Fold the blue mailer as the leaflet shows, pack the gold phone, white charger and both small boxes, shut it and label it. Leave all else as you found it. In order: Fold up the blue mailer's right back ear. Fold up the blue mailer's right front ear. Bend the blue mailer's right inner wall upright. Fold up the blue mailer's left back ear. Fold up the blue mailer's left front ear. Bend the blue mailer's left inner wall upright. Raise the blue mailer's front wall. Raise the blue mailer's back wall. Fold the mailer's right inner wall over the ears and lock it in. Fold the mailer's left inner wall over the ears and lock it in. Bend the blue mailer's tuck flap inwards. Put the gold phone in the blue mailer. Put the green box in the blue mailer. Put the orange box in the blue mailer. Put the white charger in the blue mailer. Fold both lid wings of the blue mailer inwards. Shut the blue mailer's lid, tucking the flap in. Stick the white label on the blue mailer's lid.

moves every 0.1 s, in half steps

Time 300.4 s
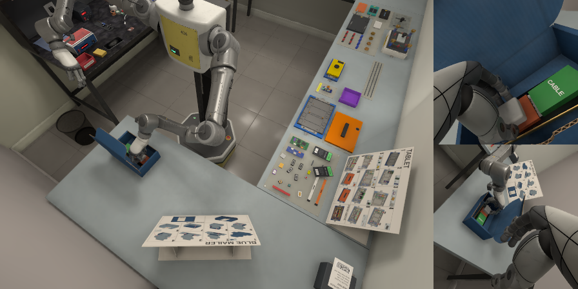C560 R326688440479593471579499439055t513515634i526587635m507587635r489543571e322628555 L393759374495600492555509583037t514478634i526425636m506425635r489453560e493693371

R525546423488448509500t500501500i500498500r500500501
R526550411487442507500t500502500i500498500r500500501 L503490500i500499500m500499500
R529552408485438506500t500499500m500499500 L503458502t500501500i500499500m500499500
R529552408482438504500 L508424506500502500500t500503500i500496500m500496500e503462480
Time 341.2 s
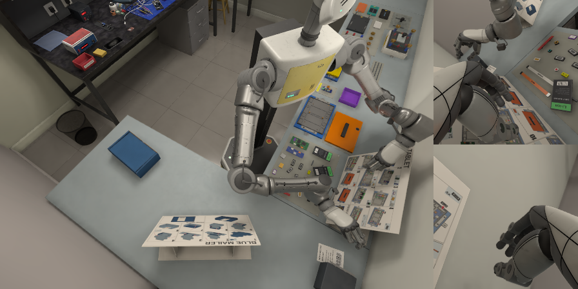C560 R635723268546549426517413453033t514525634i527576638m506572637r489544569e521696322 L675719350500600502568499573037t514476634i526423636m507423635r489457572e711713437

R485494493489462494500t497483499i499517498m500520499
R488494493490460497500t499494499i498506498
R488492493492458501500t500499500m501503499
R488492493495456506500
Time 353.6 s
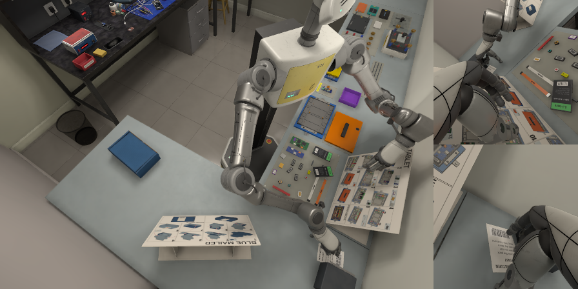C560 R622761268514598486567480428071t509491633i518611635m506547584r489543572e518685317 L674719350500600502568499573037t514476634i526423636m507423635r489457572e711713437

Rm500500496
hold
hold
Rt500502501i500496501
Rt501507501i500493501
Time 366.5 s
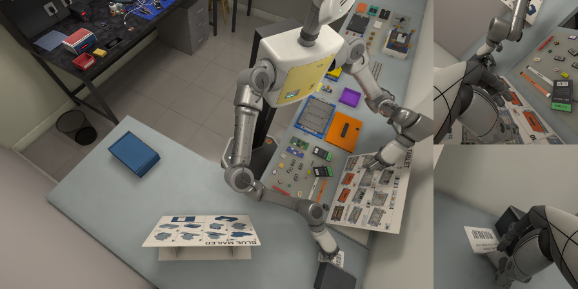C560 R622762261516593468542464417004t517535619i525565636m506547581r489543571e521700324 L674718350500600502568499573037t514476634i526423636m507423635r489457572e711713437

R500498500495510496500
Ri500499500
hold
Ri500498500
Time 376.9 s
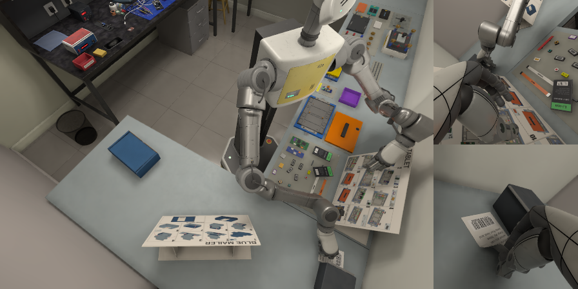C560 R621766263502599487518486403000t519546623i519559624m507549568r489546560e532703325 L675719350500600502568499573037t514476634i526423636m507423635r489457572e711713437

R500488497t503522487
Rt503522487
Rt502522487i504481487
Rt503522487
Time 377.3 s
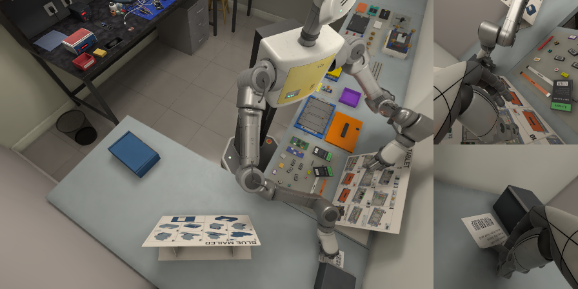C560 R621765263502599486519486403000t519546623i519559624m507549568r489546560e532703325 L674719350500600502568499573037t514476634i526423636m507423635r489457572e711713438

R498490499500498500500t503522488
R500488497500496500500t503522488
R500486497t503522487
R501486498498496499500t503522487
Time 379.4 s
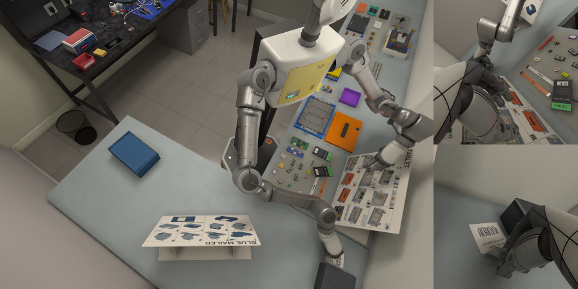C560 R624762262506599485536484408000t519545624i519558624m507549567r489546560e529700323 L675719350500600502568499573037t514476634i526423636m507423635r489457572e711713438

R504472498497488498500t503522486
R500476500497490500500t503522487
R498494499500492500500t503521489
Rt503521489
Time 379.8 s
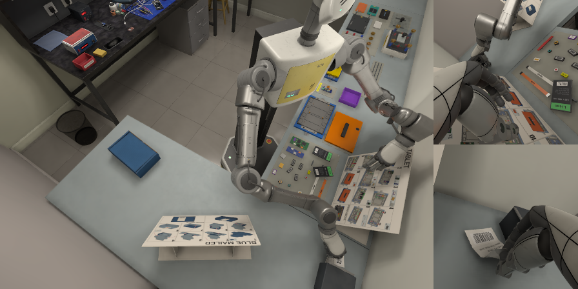C560 R625759262507598484542483411000t519547623i520557623m507549567r489546560e527698322 L674719350500600502568499573037t514476634i526423636m507423635r489457572e710713438

Rt503521489
Rt503521489
Rt503521489
Rt503521489
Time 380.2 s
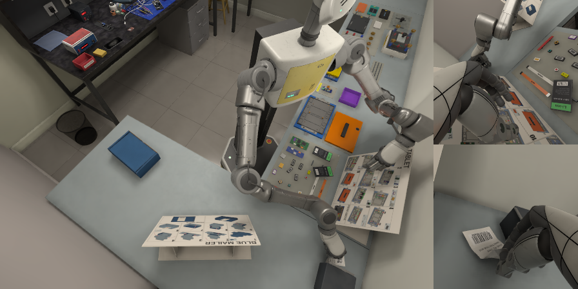C560 R625759262507598484542483411000t519547623i520557623m507549567r489546560e527698322 L674719350500600502568499573037t514476634i526423636m507423635r489457572e710713437

R500494500t503521489
R503486500498498499500t503521489
R506478499498496499500t503521489
R506476499498496499500t503521489
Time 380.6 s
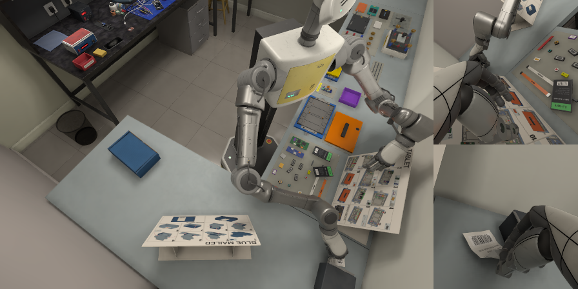C560 R626756262508598484544482412000t519547623i520557623m507549567r489546560e527697322 L674719350500600502568499573037t514476634i526423636m507423635r489457572e711713438

R507474498498496499500t503521489
R507474498497496500500t503521489e506482489
R506474499497496500500t503521489
R503472500498496499500t503521489
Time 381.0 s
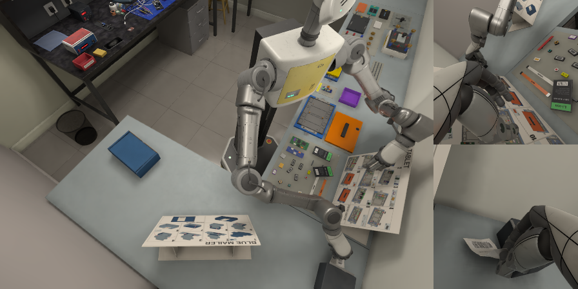C560 R627751261509598483546481413000t519547623i520557623m507549567r489546560e527694320 L674719350500600502568499573037t514476634i526423636m507423635r489457572e711713438

R503470500498496499500t503521489
R502466501498496499500t503521489
R500464503498496499500t503521489
R498462503498498499500t503521489
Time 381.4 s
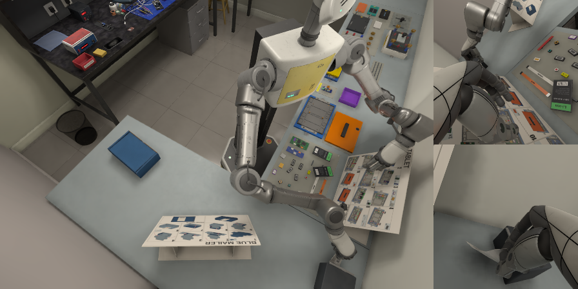C560 R628745261510598482548479415000t519547623i520557623m507549567r489546560e526691318 L674719350500600502568499573037t514476634i526423636m507423635r489457572e711713437

R498458503498498499500t503521489
R496458505498498499500t503521489
R493456505498498499500t503521489e490476490
R493456505498498499500t503521489e487474490
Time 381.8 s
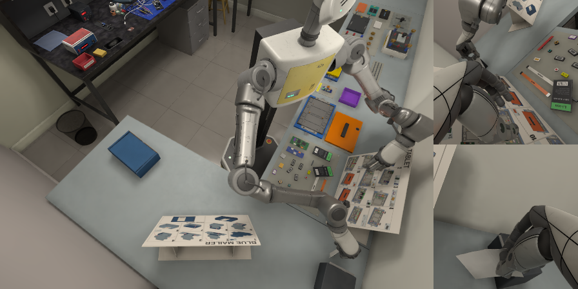C560 R627737261511597481549478416000t519547623i520557623m507549567r489546560e523687317 L674719350500600502568499573037t514476634i526423636m507423635r489457572e711713437

R493454505498498499500t503521489e490474490
R493454505498498499500t503521489e492476491
R496462505498498499500t503521489
R498478503t503521489
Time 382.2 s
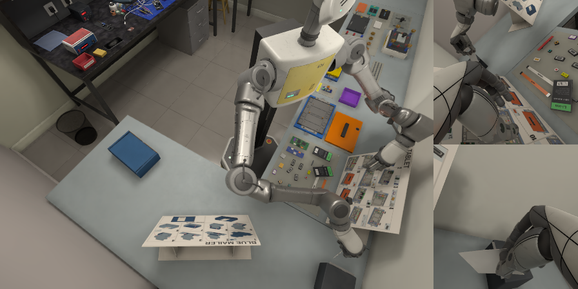C560 R627729262512597480550476417000t519547623i520557623m507549567r489546560e521682315 L674718350500600502568499573037t514476634i526423636m507423635r489457572e711713437

Rt503521489
Rt503521489i504482488
Rt503521489
R494494508498496499500t503521489
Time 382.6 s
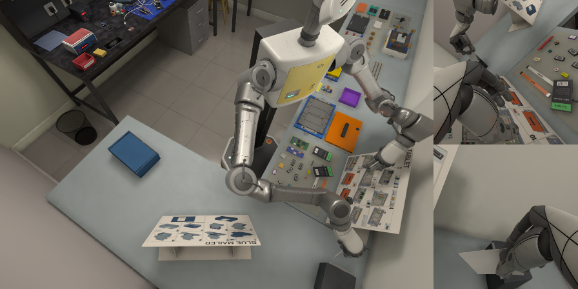C560 R626728262512597480550476417000t519547623i520557623m507549567r489546560e520682315 L674719350500600502568499573037t514476634i526423636m507423635r489457572e711713437

R482482519497490498500t503521489
R467470533495480496500t503521489
R454458545494472495500t503521489
R451456553495466493500t503521489
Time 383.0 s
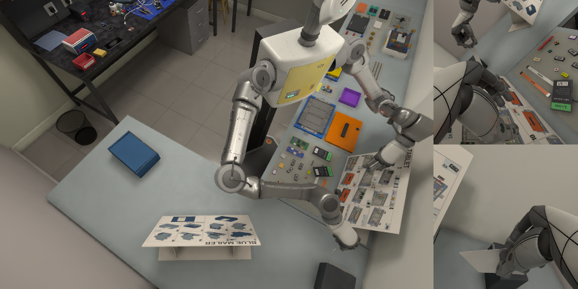C560 R620722269518596478561471426000t519547623i520557623m507549567r489546560e510679316 L674719350500600502568499573037t514476634i526423636m507423635r489457572e711713438

R455458554496464492500t503521489e420462514
R466466550496462492500t502521489e430462514
R477474546495462491500t502521489e443466514
R484478543496462489500t502521489
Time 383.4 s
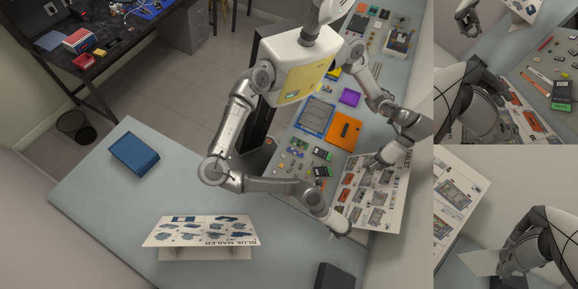C560 R614716279529594480576465446000t519547623i520557623m507549567r489546560e495672320 L674718350500600502568499573037t514476634i526423636m507423635r489457572e711713437

R484478543499462489500t502521489
R484478543499460489500t502521489
R485478542499460489500t502521489
R487478543497462490500t502520489
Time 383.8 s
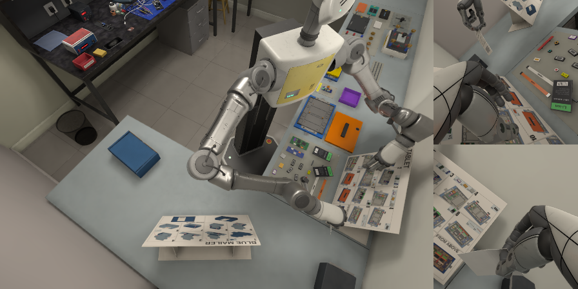C560 R612711287540591488585458469000t519547623i520557623m507549567r489546560e486665322 L674718350500600502568499573037t514476634i526423636m507423635r489457572e711713437

R488478541497462490500t502520489
R488480541499460489500t502521489
R489482540499460489500t502521489
R490484538499460489500t502521489
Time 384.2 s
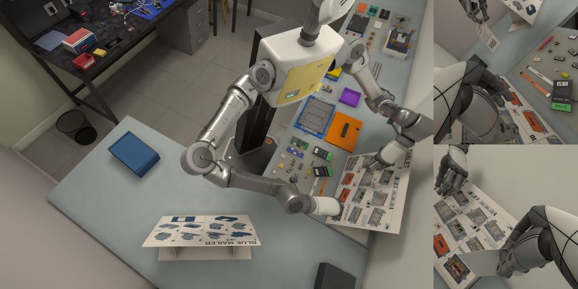C560 R610708296549587498587451493000t519547623i520557623m507549567r489546560e484652322 L674719350500600502568498573037t514476634i526423636m507423635r489457572e711713437

R492484537501462488500t502520489
R493486535503462490500t502520489
R496488535503462490500t502520489
R497490533505460491500t502520489
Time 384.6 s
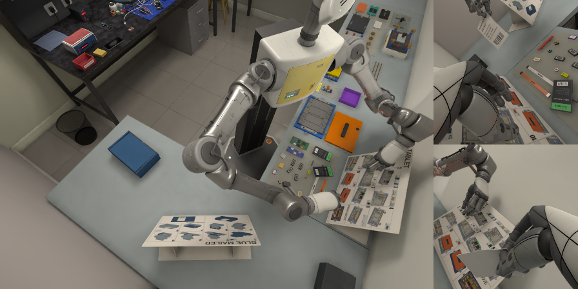C560 R609705303554583512582444515000t519547623i520557623m507549567r489546560e489639319 L674719350500600502568498573037t514476634i526423636m507423635r489457572e711713437

R499494530505460491500t502520489
R501496528505460491500t502520489
R502496530506460492500t502520489
R502496530506460492500t502520489
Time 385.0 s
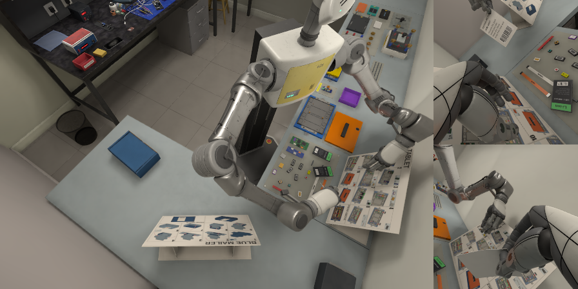C560 R609704309554579530571439534000t519546623i520557623m507549567r489546560e497637315 L674718350500600502568498573037t514476634i526423636m507423635r489457572e711713437

R504496531506460492500t502520489
R504496531506460489500t502520489
R504494531506462489500t502520489
R502496530505462491500t502520489
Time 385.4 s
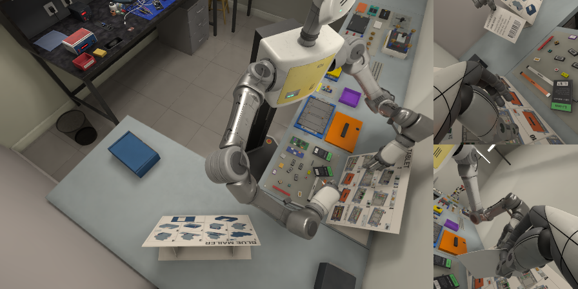C560 R610703316549574546555432549000t519546623i520557623m507549567r489546560e507639312 L674719350500600502568498573037t514476634i526423636m507423635r489457572e711713437

R502496530506462492500t502520489
R504496524505470494500t502520489
R502496514502484497500t502520489
Rt502520489
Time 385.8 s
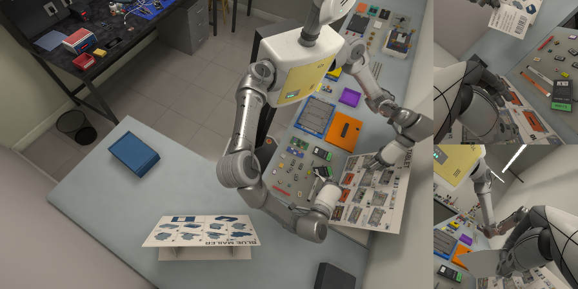C560 R610703320543571556543429556000t519546623i520557623m507549567r489546560e515642309 L674719350500600502568499573037t514476634i526423636m507423635r489457572e711713437

R498498503t502520489
Rt502520489
Rt502520489
Rt502520489
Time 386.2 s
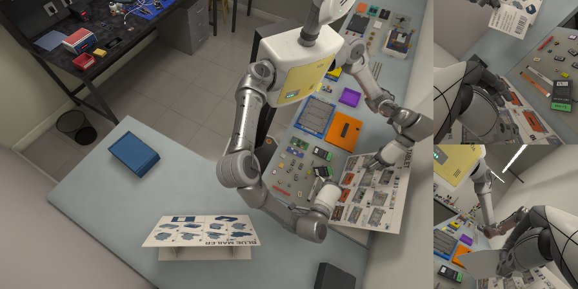C560 R610703320543571556543429556000t519546623i520557623m507549567r489546560e515642309 L674719350500600502568499573037t514476634i526423636m507423635r489457572e711713438

R503500502t502520489
Rt502520489
Rt502520489
Rt502520489
Rt502520489
Rt502520489
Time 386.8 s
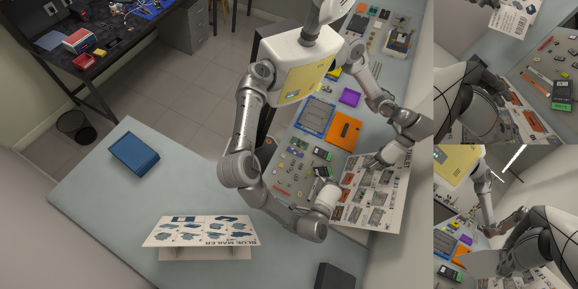C560 R610703320543571556543429556000t519546623i520557623m507549567r489546560e515642309 L674718350500600502568499573037t514476634i526423636m507423635r489457572e711713437

Rt502520489 B499497499
Rt502520490 B496492496
Rt502520490 B492486492
Rt502520490 B488480488
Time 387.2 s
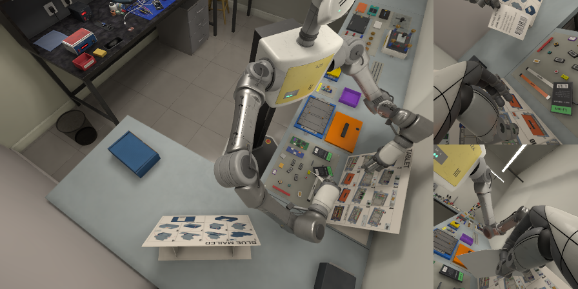C560 R607703320543571556544430556000t519547623i520557623m507549567r489546560e510642310 L671719349499600502569499572037t514476634i526423636m507423635r489457572e707713436

Rt502520489 B485473485
Rt502520489 B482467481
Rt502520489 B478461478
Rt502520490 B475456475
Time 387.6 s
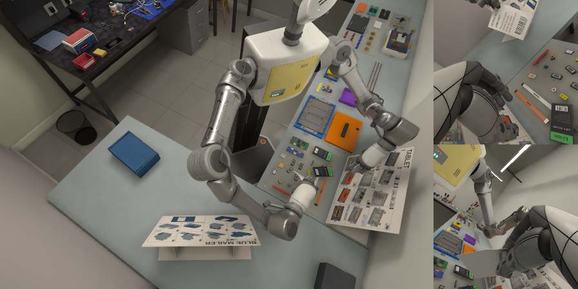C560 R585703320546571553547430553000t519547623i520557623m507549567r489546560e489642315 L651719346500600502573499569037t514476634i526423636m507423635r489457572e692713431

Rt502520490 B472452473
Rt502520490 B470448470
Rt502520489 B468444468
Rt502520489 B466441466
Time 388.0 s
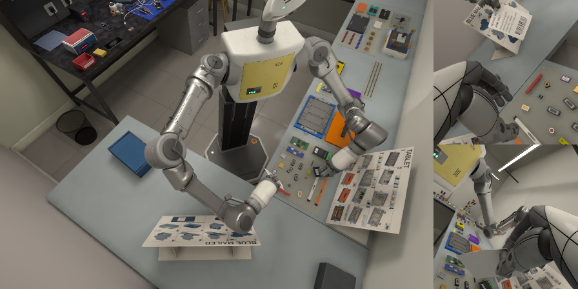C560 R550703322550571549551430549000t519547623i520557623m507549567r489546560e454642325 L618719343500600502578499562037t514476634i526423636m507423635r489457572e666713424

Rt502520489 B464438464
Rt502520490 B462436463
Rt502520490 B462434463
Rt502520490 B461433462
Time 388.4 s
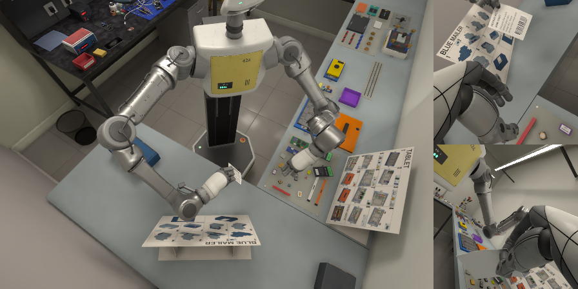C560 R507703329555571544556429544000t519547623i520557623m507549567r489546560e412642342 L577719342500600502584499554037t514476634i526423636m507423635r489457572e633713418

Rt502520489 B461434462
Rt502520489 B461434462
Rt502520489 B461434462
Rt502520490 B462435463
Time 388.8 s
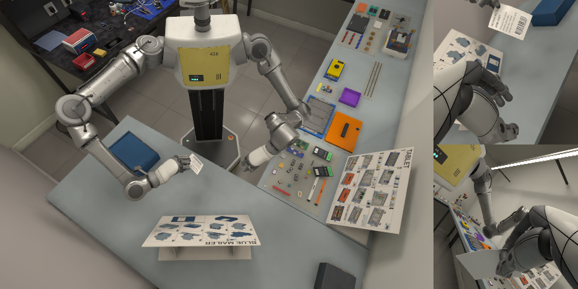C560 R463703341560571538560429537000t519547623i520557623m507549567r489546560e370642364 L534719347501600502590498545037t514476634i526423636m507423635r489457572e598713416

Rt502520490 B464438464
Rt502520489 B466441466
Rt502520489 B468444468
Rt502520489 B470448470
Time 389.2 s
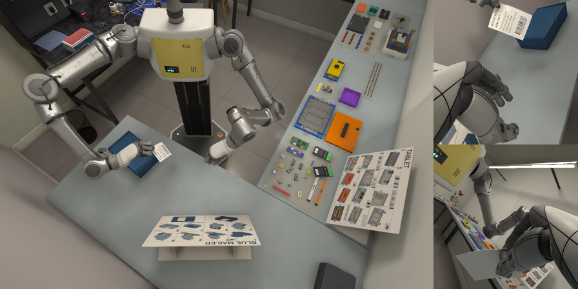C560 R425703356563571531563429531000t519547623i520557623m507549567r489546560e335642388 L495718355501600502593498536037t514476634i526423636m507423635r489457572e567713417

Rt502520490 B472451472
Rt502520490 B475457475
Rt502520489i504482487 B478462478
Rt502520489 B481467481
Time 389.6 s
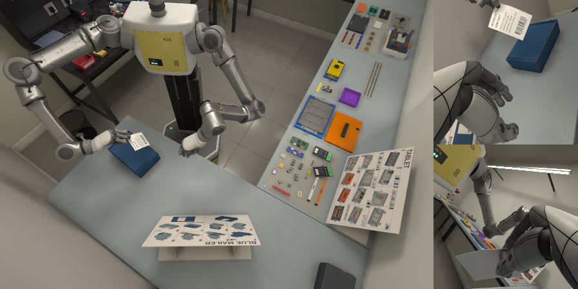C560 R397703370566571527566429527000t519547623i520557623m507549567r489546560e310642408 L468718363501600502596498529037t514476634i526423636m507423635r489457572e544713420

Rt502520489 B485472485
Rt502520490 B488479488
Rt502520490 B492485491
Rt502520490 B495492495
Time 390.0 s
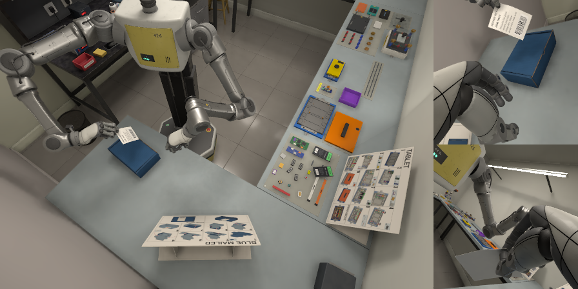C560 R384703377566571524566429524000t519547623i520557623m507549567r489546560e298642419 L454718368501600502597498525037t514476634i526423636m507423635r489457572e532713422

Rt502520490
Rt502520490
Rt502520490
Rt502520490
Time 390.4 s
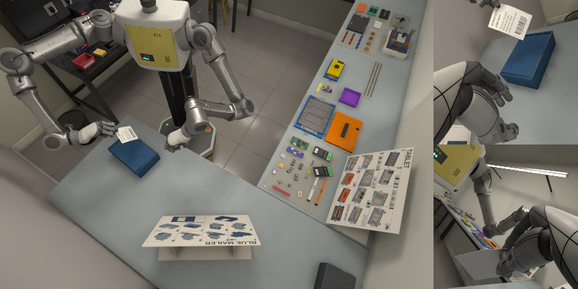C560 R384703377566571524567429524000t519547623i520557623m507549567r489546560e297642420 L454719368501600502597499525037t514476634i526423636m507423635r489457572e531713423

Rt502520490
Rt502520490
Rt502520490
Rt502520490
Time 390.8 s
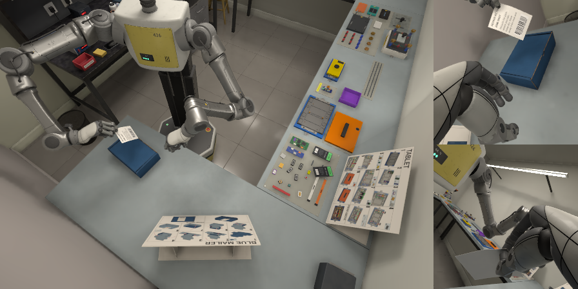C560 R383703378566571524567429524000t519547623i520557623m507549567r489546560e297642420 L453718368501600502597499525037t514476634i526423636m507423635r489457572e531713423

Rt502520490
Rt502520490
R500500503t502520490 L498498503
R502520501500498500500t503520490 L485504506500508500500
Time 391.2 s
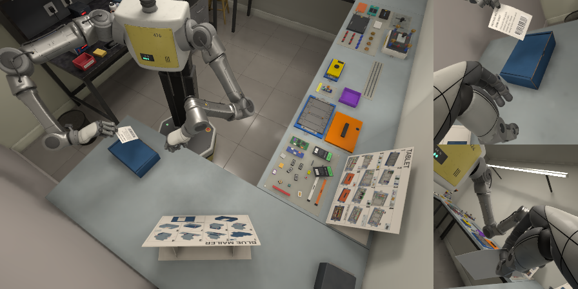C560 R384703378566571524567429524000t519547623i520557623m507549567r489546560e297642420 L453719368501600502597499525037t514476634i526423636m507423635r489457572e531713423

R504544501500496500500t503520490 L468510508500516500500
R504562501500494500500t503520490 L454516510498522499500
R503566500500492500500t503520490 L450516509498524499500
R504564501500492500500t503520490 L447518512499526502500
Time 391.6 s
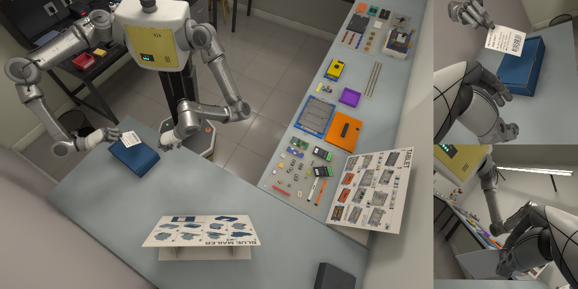C560 R384716377565571528565429527000t519547623i520557623m507549567r489546560e301650416 L444722370502600501600498509037t514476634i526423636m507423635r489457572e526713419

R504560501499494502500t503520490 L447516512499526502500
R504550501t503520490 L449516513499526502500
R500536500t503520490e519524489 L449516511499526502500
R494528501t503520490e516520490 L449518513500524500500
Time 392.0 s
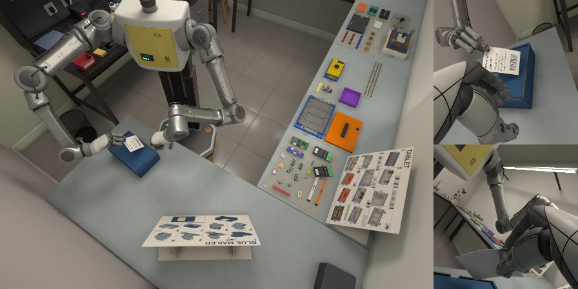C560 R384725377564571529565429528000t519547623i520557623m507549567r489546560e305658414 L433726372502600501600499490037t514476634i526423636m507423635r489457572e519713415

R490526500t503520490 L449518513498524499500
R485524496t503520490 L450516515497524500500e456506481
R481524495t503520490 L450516515499522502500
R481524495t503520490 L452516516500520500500
